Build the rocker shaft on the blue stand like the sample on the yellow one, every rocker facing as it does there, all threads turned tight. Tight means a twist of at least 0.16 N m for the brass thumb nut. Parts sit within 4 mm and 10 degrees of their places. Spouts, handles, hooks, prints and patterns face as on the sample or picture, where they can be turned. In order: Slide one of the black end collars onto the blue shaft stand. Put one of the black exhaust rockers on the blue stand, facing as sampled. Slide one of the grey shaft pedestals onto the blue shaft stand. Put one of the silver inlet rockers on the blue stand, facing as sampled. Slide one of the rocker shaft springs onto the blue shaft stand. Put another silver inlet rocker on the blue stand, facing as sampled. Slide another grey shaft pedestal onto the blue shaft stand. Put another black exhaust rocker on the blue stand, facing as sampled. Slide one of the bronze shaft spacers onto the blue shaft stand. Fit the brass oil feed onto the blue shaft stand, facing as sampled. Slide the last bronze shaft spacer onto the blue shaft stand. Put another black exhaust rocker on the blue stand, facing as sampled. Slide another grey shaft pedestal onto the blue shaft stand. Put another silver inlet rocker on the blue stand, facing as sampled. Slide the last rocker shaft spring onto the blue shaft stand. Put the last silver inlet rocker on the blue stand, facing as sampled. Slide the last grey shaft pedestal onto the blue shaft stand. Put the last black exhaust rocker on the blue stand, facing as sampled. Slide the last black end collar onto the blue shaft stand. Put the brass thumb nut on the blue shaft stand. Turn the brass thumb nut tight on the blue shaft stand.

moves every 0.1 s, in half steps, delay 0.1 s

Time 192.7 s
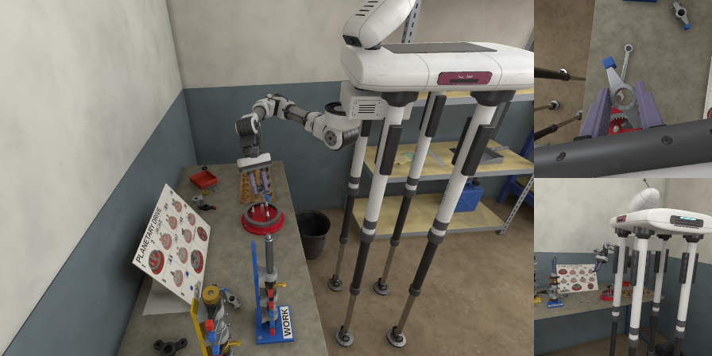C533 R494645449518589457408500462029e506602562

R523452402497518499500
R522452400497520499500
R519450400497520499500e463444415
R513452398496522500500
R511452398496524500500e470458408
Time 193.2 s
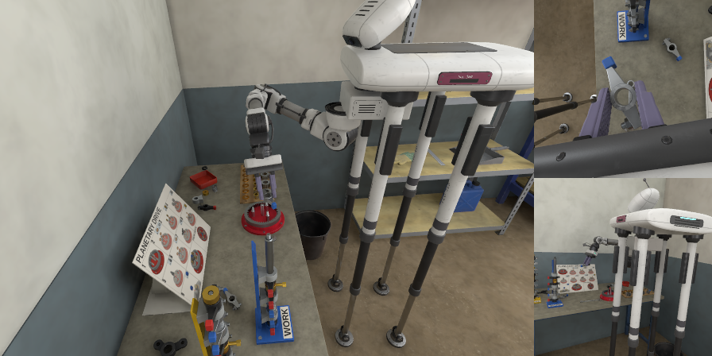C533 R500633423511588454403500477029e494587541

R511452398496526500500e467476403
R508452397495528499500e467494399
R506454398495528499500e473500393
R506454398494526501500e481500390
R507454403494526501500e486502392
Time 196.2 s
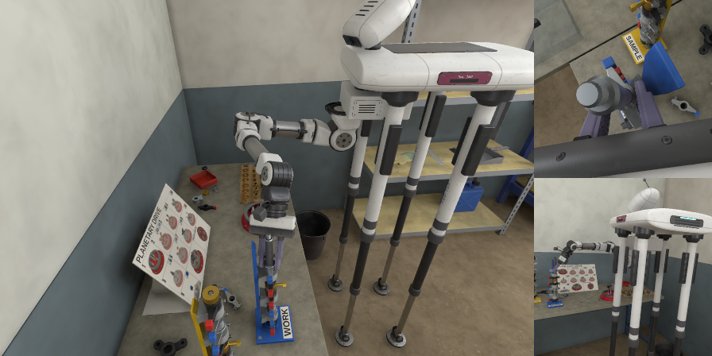C533 R500645367489584447402499520029e481597485

R498508501500500500504
hold
hold
hold
R500500500
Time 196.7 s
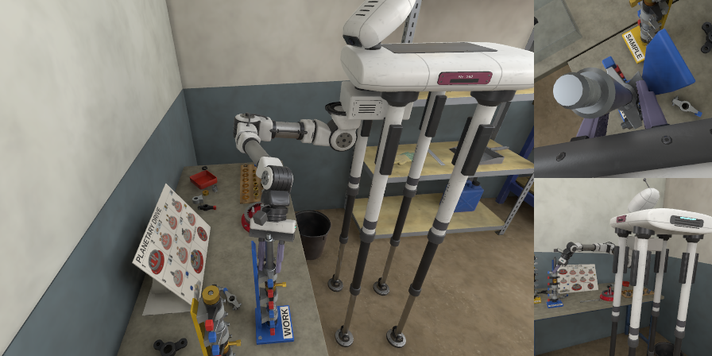C533 R500647367489584447402499520033e481598485

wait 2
R500492500
R501480502
R501464509
R503454521
R505454551
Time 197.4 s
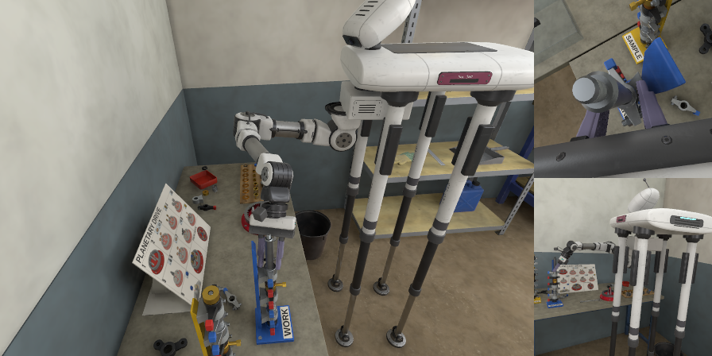C533 R500643368489584447402499520033e481596486

R504468580500502500509
R490490599500506500500e498502597
R475510606502508499500
R466526607502510499500
R463530604500510500500
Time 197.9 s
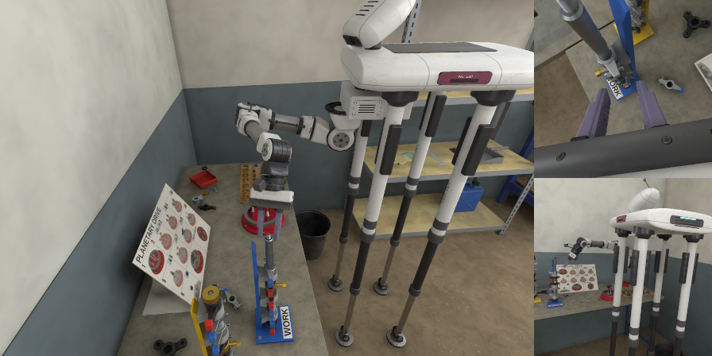C533 R498637388487584448403499523033e481594506

R460534604500510500500
R456534601500510500500
R458536600502510499500
R458536600502512499500
R458536600502512499500
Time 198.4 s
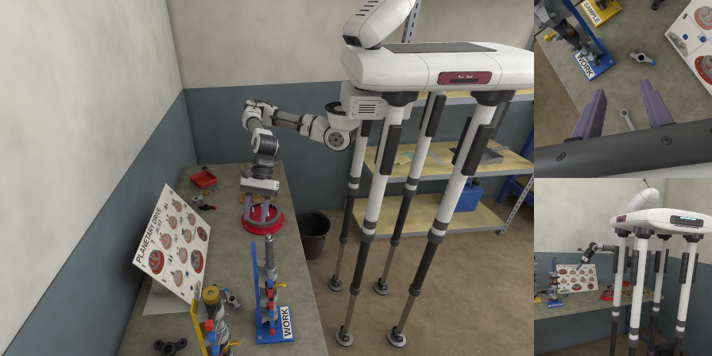C533 R487646415482584449405499532042e487601535

R457536599500512500500
R457538599500510500500
R455538600500510500500
R457536599500510500500
R458536600503512501500
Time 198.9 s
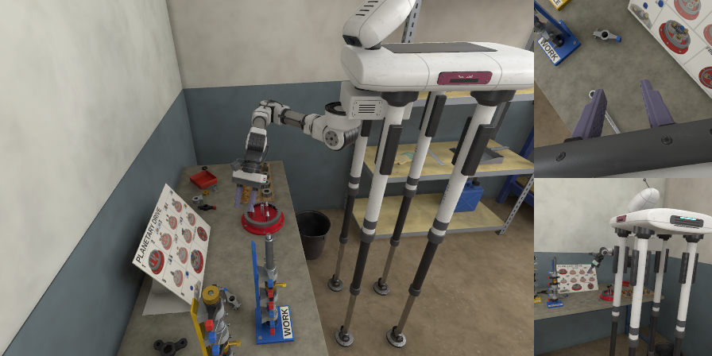C533 R476656441478584451409500541042e503610560

R458536600503512501500
R457536599500512500500
R457536599500512500500
R456536601500510500500
R456536601500510500500
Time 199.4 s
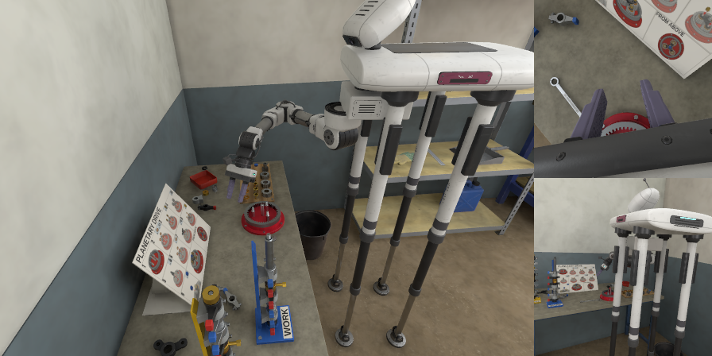C533 R465665467473584454414500550042e522616575

R458536600500512500500
R457536599502512499500
R457536599502512499500
R455536600501510502500
R458536600501510502500
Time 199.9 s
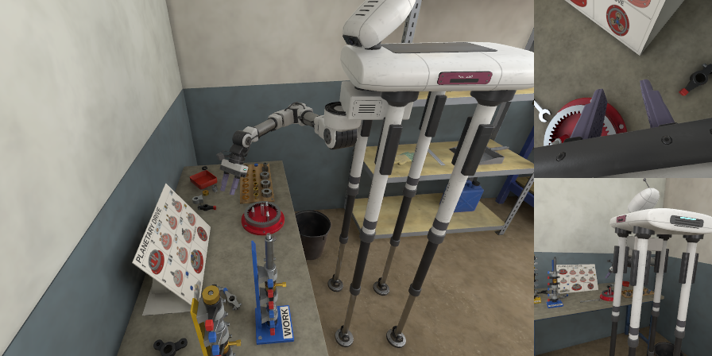C533 R452676496468585457420500559042e539622583

R458538600500512500500
R458536600500512500500
R457536599500512500500
R456536601500512500500
R456536601500512500500
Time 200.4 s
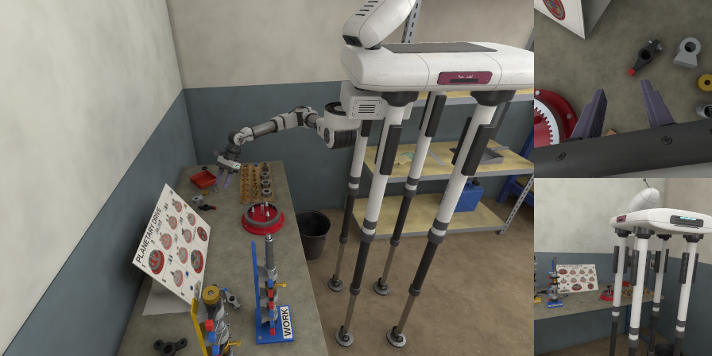C533 R441685522464584460426500567042e544628584

R457536599501510502500
R459534595503510501500
R463532585502510499500
R472524566500508500500
R481516542500506500500
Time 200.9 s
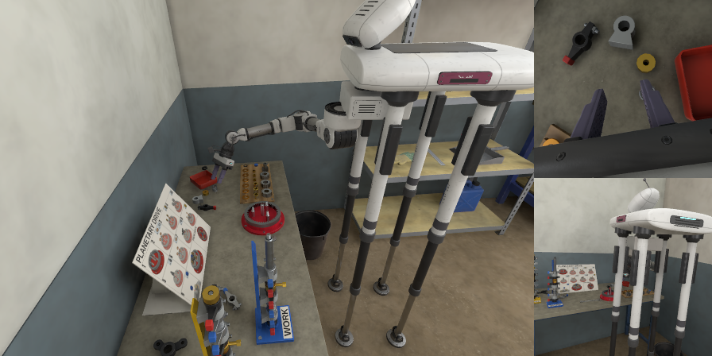C533 R431693544461585463431500573042e542632582

R491506520
hold
hold
R496510498501500502500
R491522494
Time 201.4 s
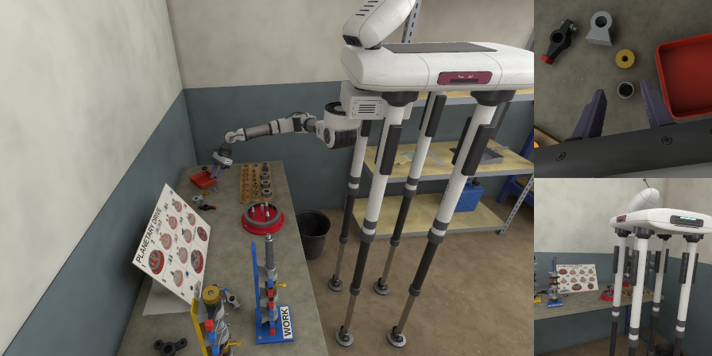C533 R428695550460584464433500575042e541633582

R489538490
R490546492
R494548494
R497540499
R498526501
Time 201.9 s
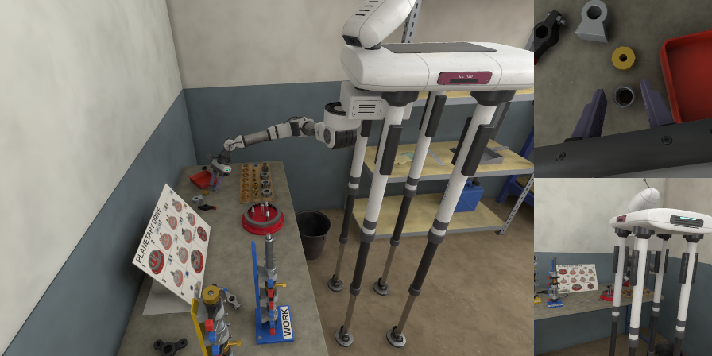C533 R426706548460584464433500574042e539638579

R500516500
hold
hold
R500500500500500500473
hold
hold
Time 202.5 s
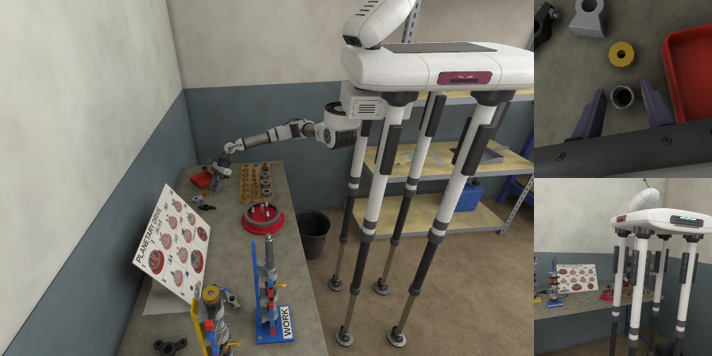C533 R426709548460584464433499574042e538640578

hold
hold
hold
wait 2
R500490500
R500478500
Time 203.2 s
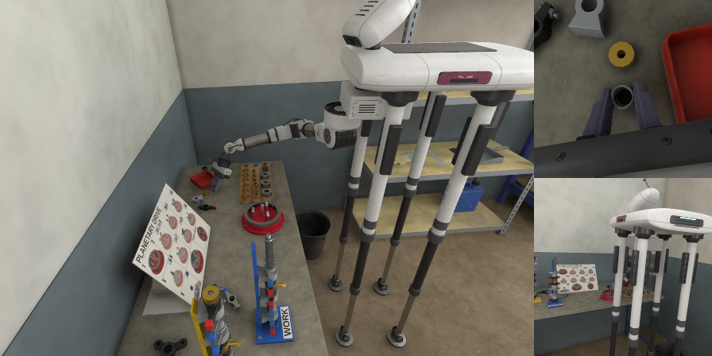C533 R426709548460584464433500574025e538640578

R503460493
R509448483
R519438458500498500500
R529434436e518468515
R537436417500496500500
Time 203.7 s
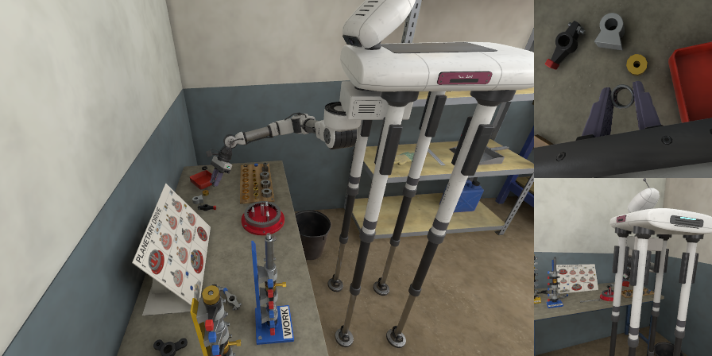C533 R429697542460584464433499574025e540634581

R540442411
R541446405497496499500
R543450404497496499500
R543452404500496500500
R543452404500496500500
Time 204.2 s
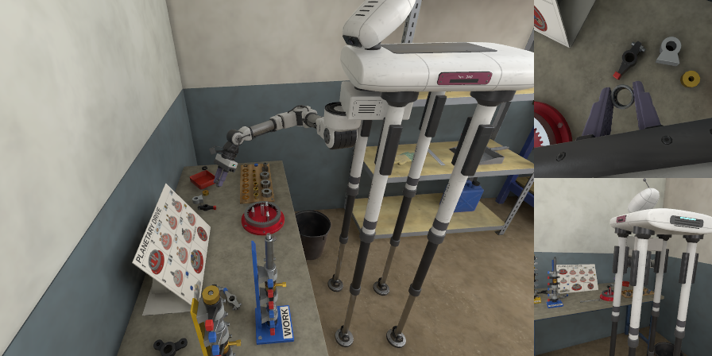C533 R440682519461584463431499572025e543625584

R543452401500496500500
R543452401499496498500e472478491
R543452404499496498500
R543452404498496501500
R543454404500496500500
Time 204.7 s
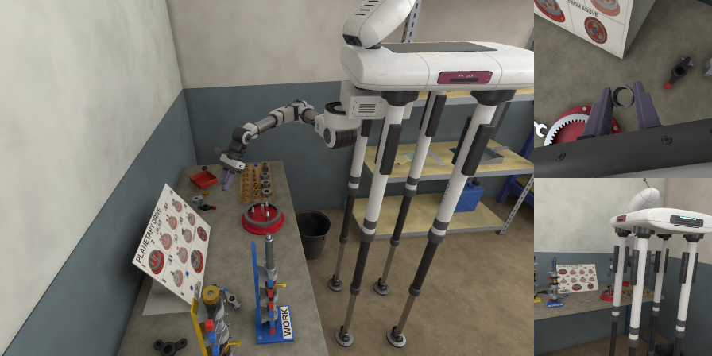C533 R452668491462584462429499570025e535616582

R543454401500496500500
R543454401500496500500
R543452404500496500500
R543452404500496500500
R543452404499496498500
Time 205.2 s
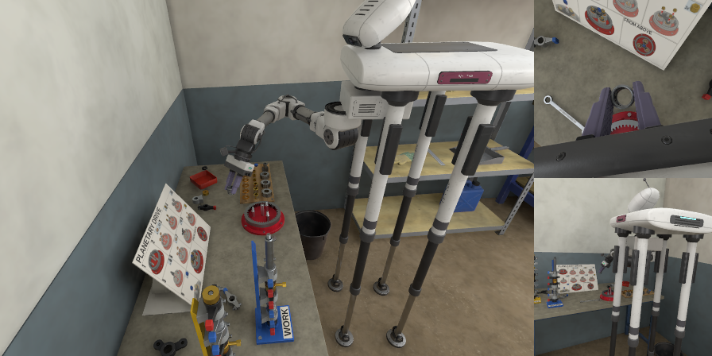C533 R462657468463584461427499568025e522610575

R543454401499496498500
R543454401500496500500
R544452403498496501500
R543452404498496501500
R543452404500496500500
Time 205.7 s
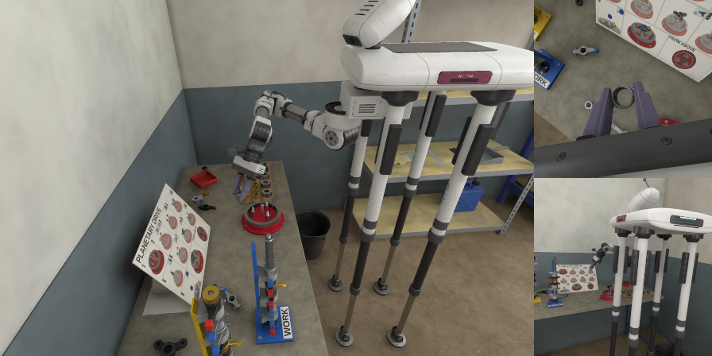C533 R474644443464584460425499566025e504599559

R542452402500496500500
R543452401500496500500
R544454403500496500500
R543452404498496501500
R543452404498496501500
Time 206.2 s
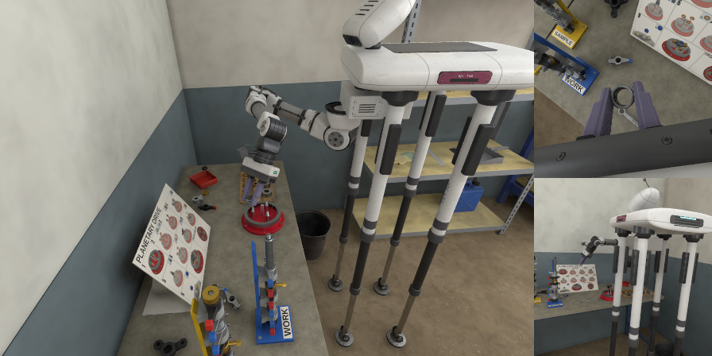C533 R485632417465584459422499563025e490587533

R544452403500496500500e476480391
R544454403500496500500e477498385
R542454402499496498500e488492388
R540452404498496501500e496492388
R540454408498496501500e499502391
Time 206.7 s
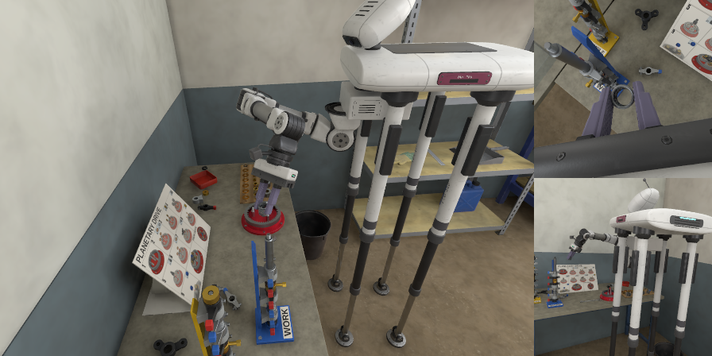C533 R498618389467584457420499560025e484581498

R538460416e507498400
R529470436500498500500
R520478460
R509488480
hold
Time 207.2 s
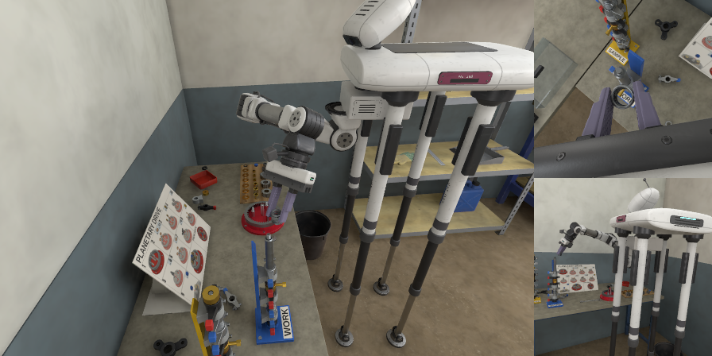C533 R505611375467584457419499559025e486579482

hold
hold
R491502489
R484504477
R477510465499498498500
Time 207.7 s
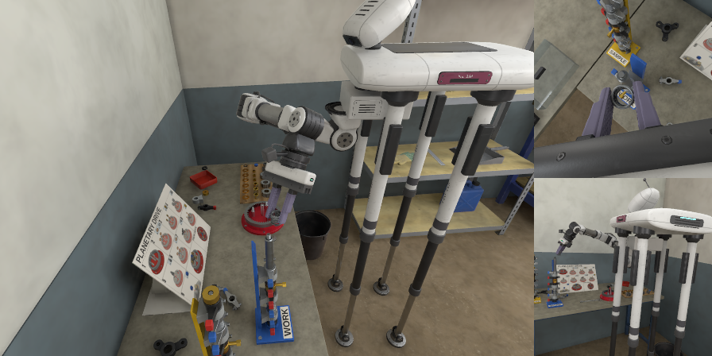C533 R503611372467584456419499559025e487579480

R475516462
R480522475
R494524490
R500528500
R501532502
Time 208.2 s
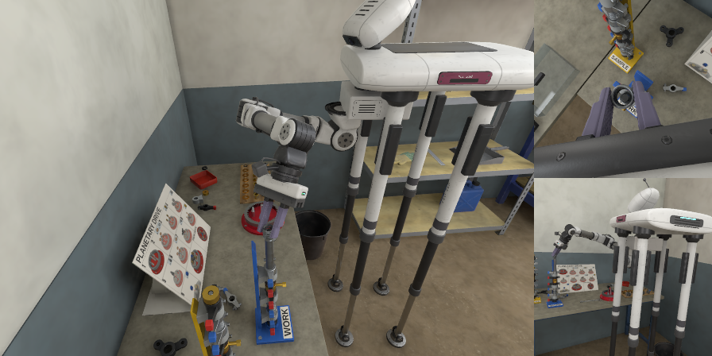C533 R499617367468584456419500558025e486583477

R500550500
R499568498
R500576500
R502574499
R502564499
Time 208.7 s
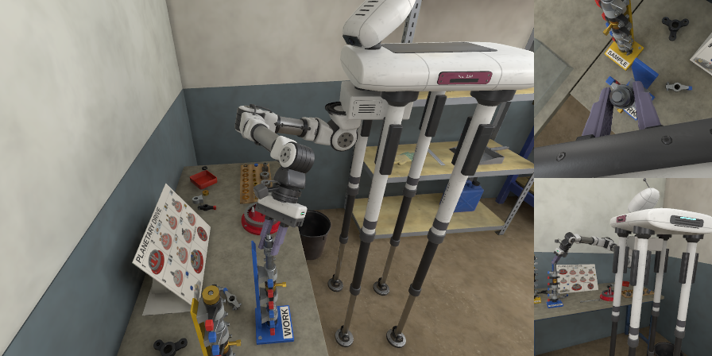C533 R499633367468584456419500558025e484590477

R502550499
R502534499
R500522500500500500510
R502508499500500500507
hold
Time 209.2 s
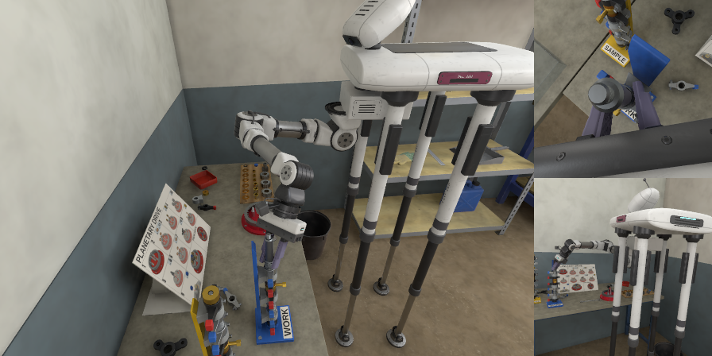C533 R499642367468584456419499558025e483594477

hold
hold
hold
R498500501
hold
hold
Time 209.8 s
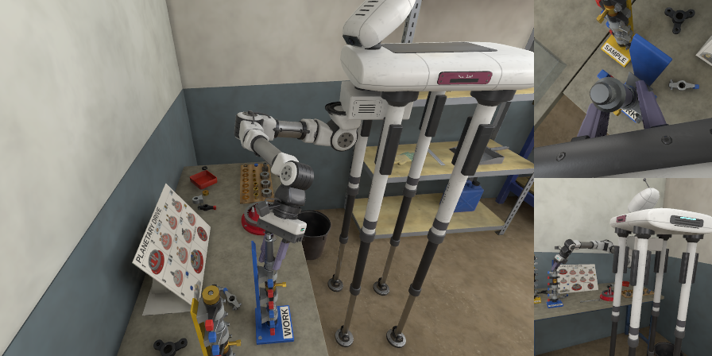C533 R499642367468584456419499558032e483594477

hold
R504498507
R512496516
R521492532
R529490548
R525500569503504498500
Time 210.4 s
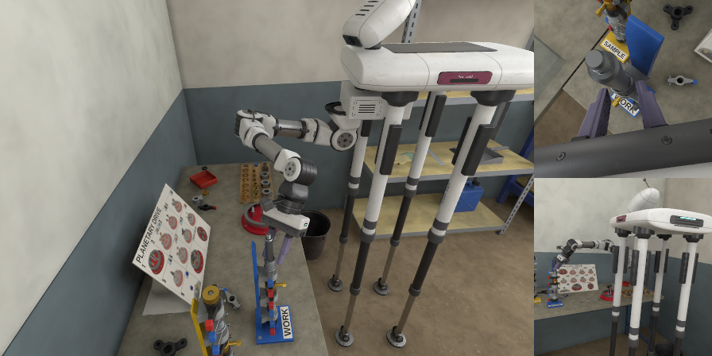C533 R503640373468584456419500558032e482592481

R510514587505508497540
R482534590509512495540
R456554585509516492540
R439570569511518491540
R432578553509516492540
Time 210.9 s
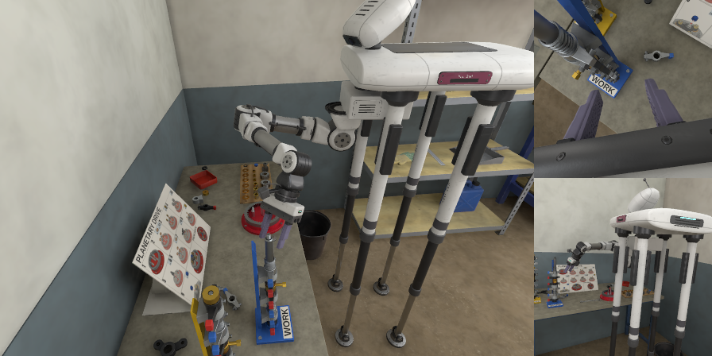C533 R499648393468587464425500566060e481594495

R431586532509512492536
R433590517508510493500
R437594500508510493500
R440596490506508494500
R444598480504504495500
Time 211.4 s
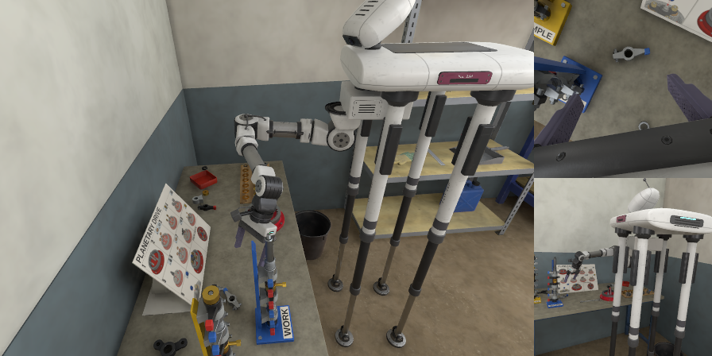C533 R480674398471592474432499574103e479608501

R445596475504504495500
R448590473
R455582471503502498500
R468562477
R478540483502500499500
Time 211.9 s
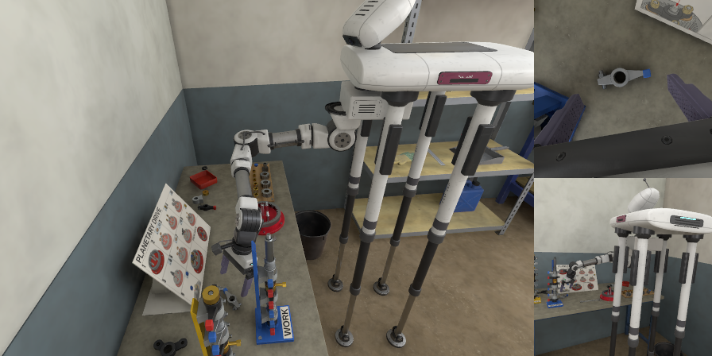C533 R469695392473594478434499575103e479619494

R490518492
hold
hold
hold
R496506498
R494518494499502498500
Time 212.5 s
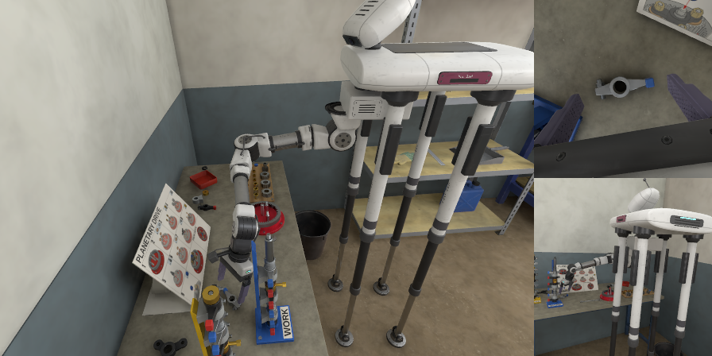C533 R467699390474594478434499575103e479622491

R496532493
R497540495
R498538497
R497532499
R500522500
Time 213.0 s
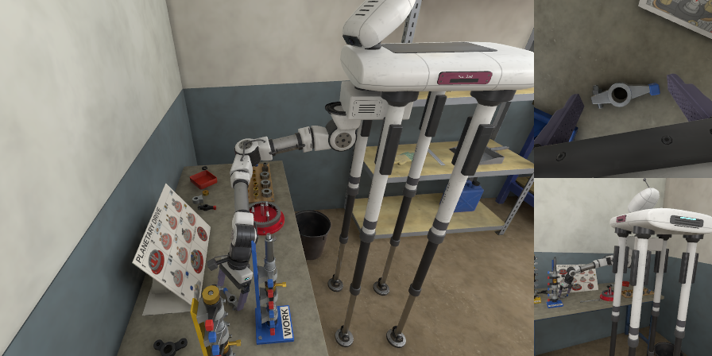C533 R466707389474594478434499576103e480626489

R500514500
hold
hold
R500500500500500500473
hold
hold
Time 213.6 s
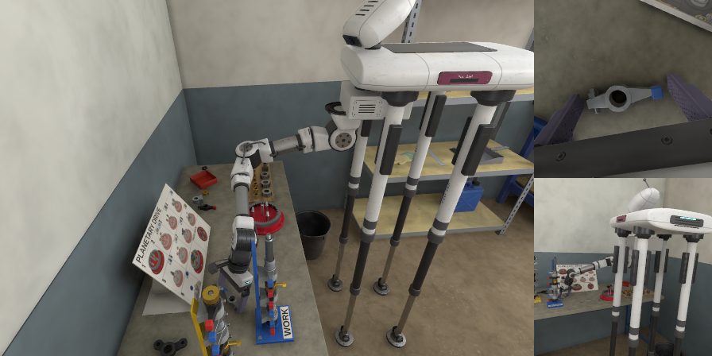C533 R466710389474594478434499576103e480628489

hold
hold
hold
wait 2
R500490500
R500478500501500502500
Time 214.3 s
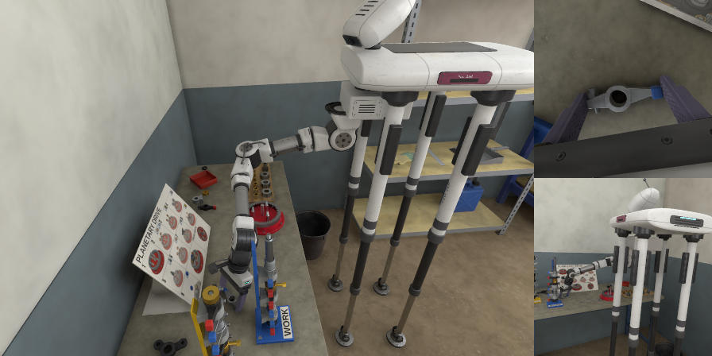C533 R466710389474594478434499576087e480628489

R500458500499496503500
R502440499498492501500
R502426499500480500500
R503420498500470500500
R505420497498464501500
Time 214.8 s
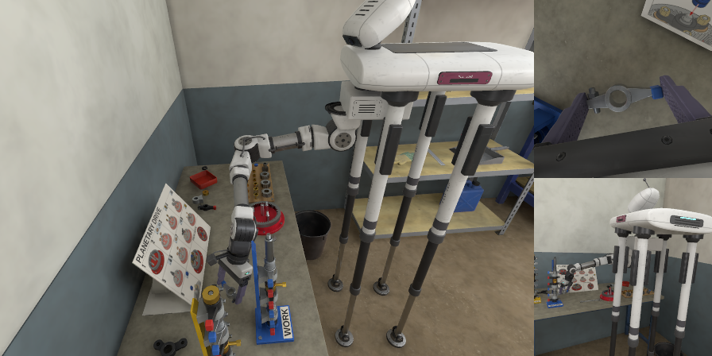C533 R466698389475594476429499571087e479622491

R506424499498462501500
R506428499498460501500
R505430497498460501500
R508432498498460501500
R506434499497460502500
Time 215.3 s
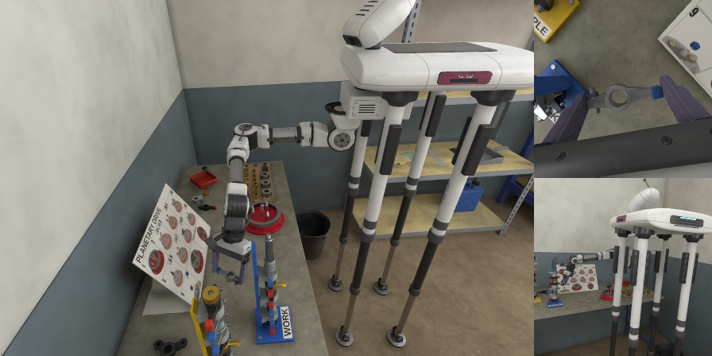C533 R467679389484593468409499542087e478612497

R504436500496460500500
R505436497497460499500
R505438497498462501500
R508440498498462501500
R508442498500460500500
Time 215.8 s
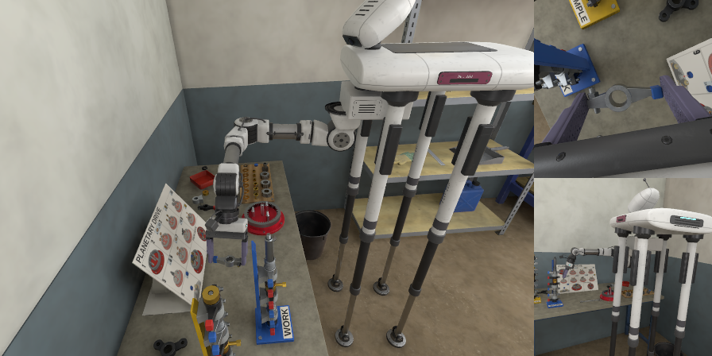C533 R469662388496593462400499508087e479607501

R509442495499460498500
R512446493499460498500
R514448492498460501500
R515450491498460501500
R515450491500460500500
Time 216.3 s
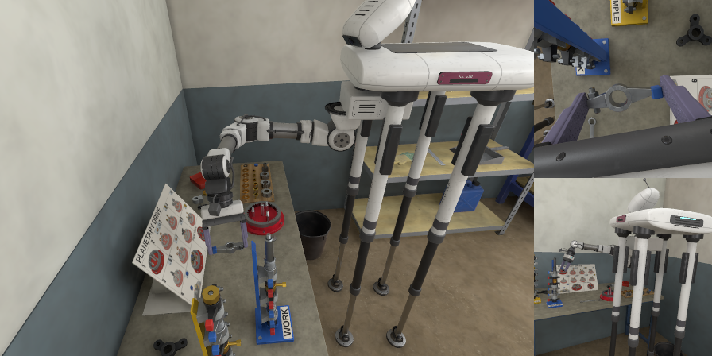C533 R472648387510592463404499472087e479604498

R516452488500462500500
R518454487500462500500
R520458486500460500500
R521458485501460502500
R523460484501460502500
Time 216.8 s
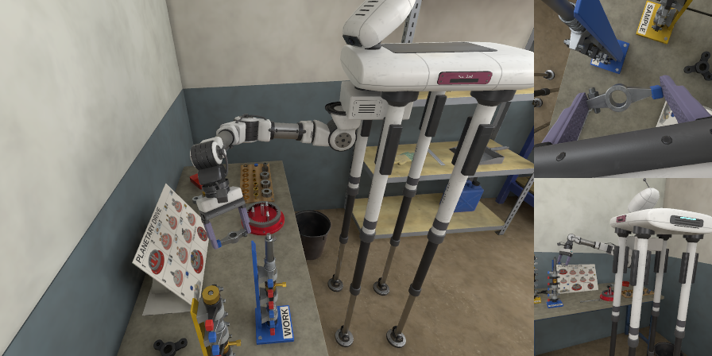C533 R476635384523592469420500440087e480601489

R523462484501462502500
R525464483503462501500
R525464480503462501500
R527464479501460502500
R527466479501460502500
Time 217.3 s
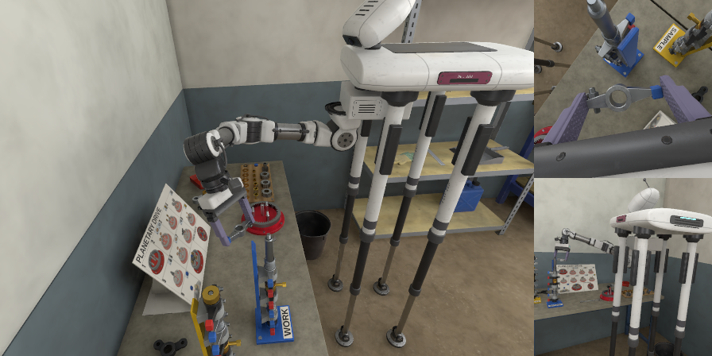C533 R482625379531593480447500416087e483596476

R527468479501460502500
R529470478501462502500
R530472477500462504500
R530472477500462504500e532472448
R530474477500462504500e536466451
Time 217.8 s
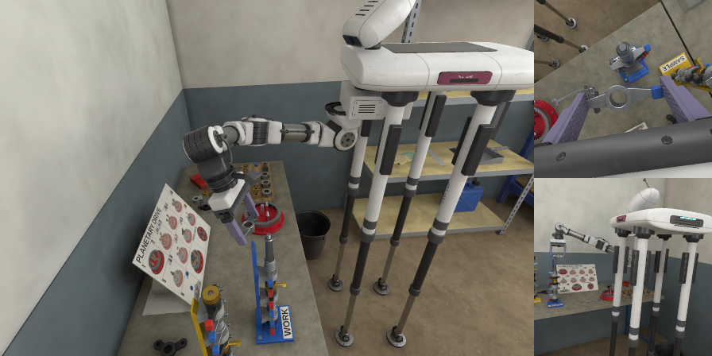C533 R490617373534594493480500402087e489592461

R526478477499466503500e535472453
R520484483501474502500
R514488489501484502500
hold
R502498499500498500500
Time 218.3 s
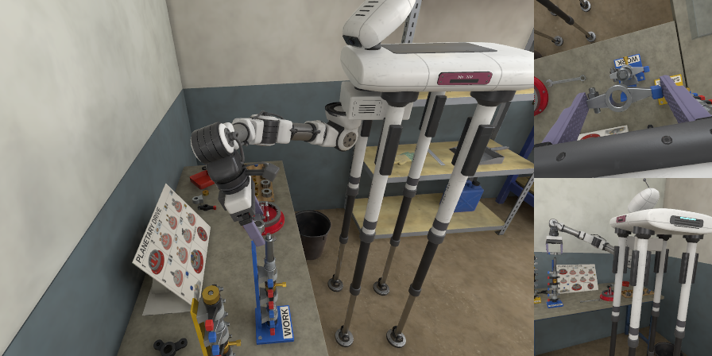C533 R496612369533594503506501400087e497586450

hold
hold
R512502497
R525506494500498500500
R526514493
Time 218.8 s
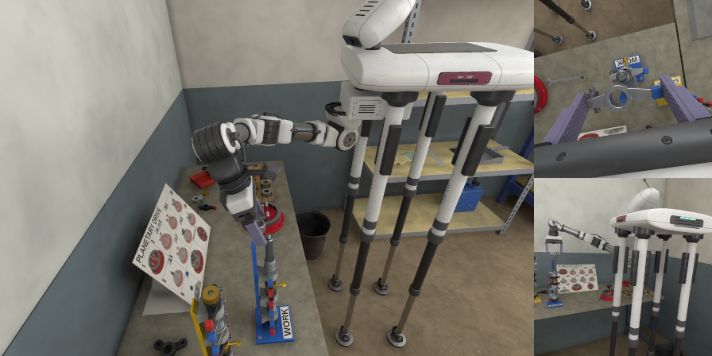C533 R497612368533594503507501400087e497586450

R522520494
R512524497499500498500
R504526500
R500530500
R498536501
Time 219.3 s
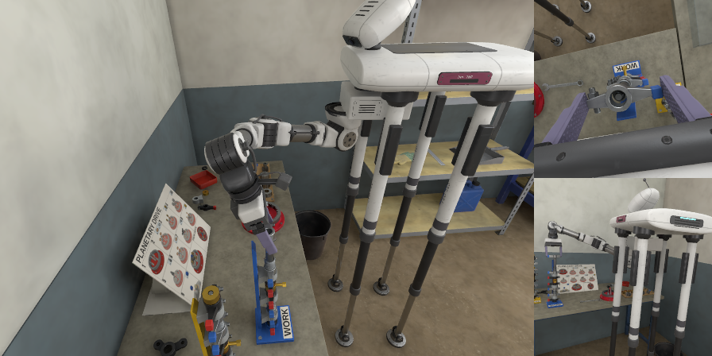C533 R502618367533594503509500400087e495589451

R500550500
R500560500
R498558501
R498546501
R500530500
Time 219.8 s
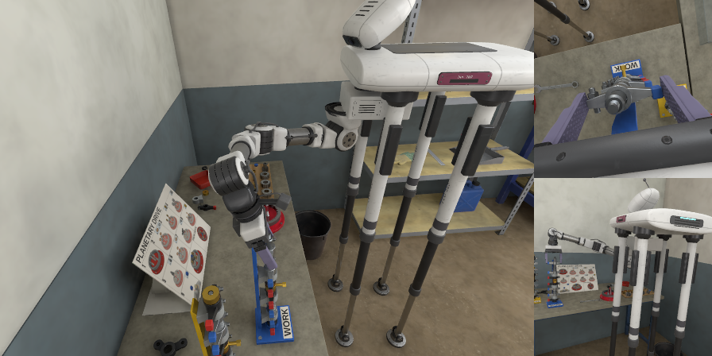C533 R502631367533594503509500400087e492596453

R500520500500500500514
hold
hold
hold
hold
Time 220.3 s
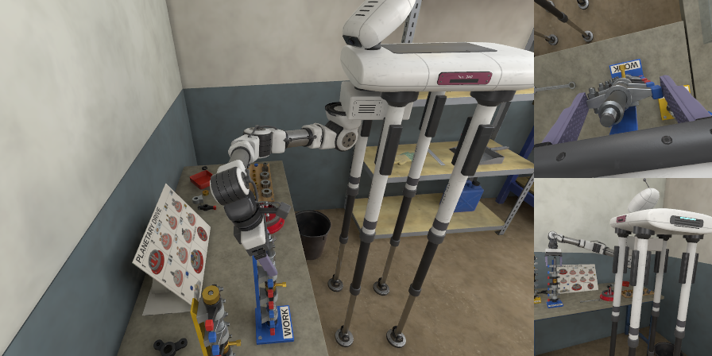C533 R502635367533594503509500400088e491598454

hold
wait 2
R509498499
R522496501
R540492504501500502500
R557488505
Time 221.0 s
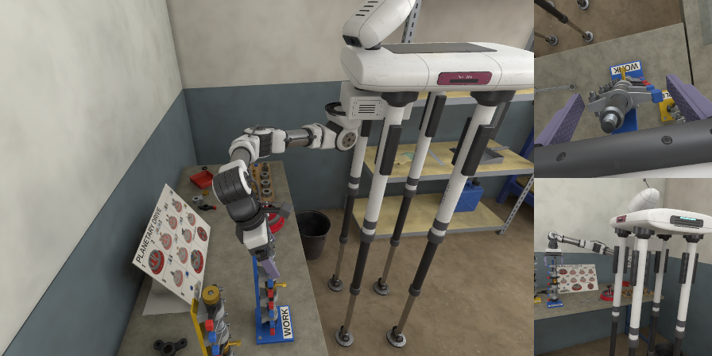C533 R504635367533594503509500400101e491598454

R579482506
R592480510499502498460
R588486522500506500460
R568494536501514502460
R523508554499526503460
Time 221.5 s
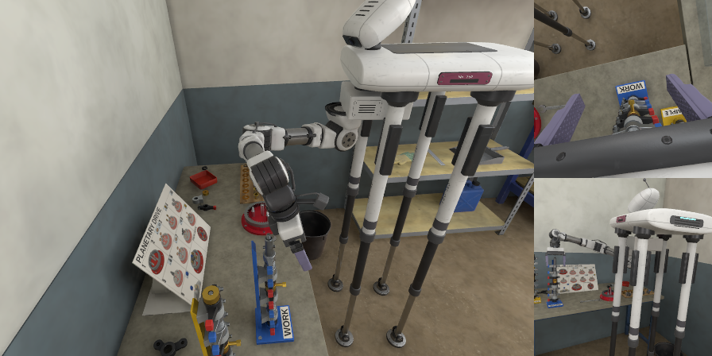C533 R523631370532595503507501400099e490596456

R478522572499534503468
R449532582499538503500
R442534582502540503500
R440534578503540505500e478500607
R438534579503538505500e485500607
